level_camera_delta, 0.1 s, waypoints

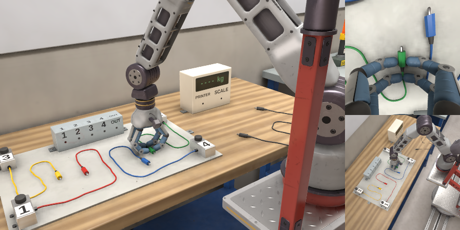R -92 514 907, 0 100 0, -88 0 -47, 14, tips 18 -16 131, 18 14 131, -18 8 131, -18 -8 131. Camera 1398, -1 40 92, 100 3 0

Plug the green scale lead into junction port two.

R500500500500500500501t500500500i500501500m500496500r500504500
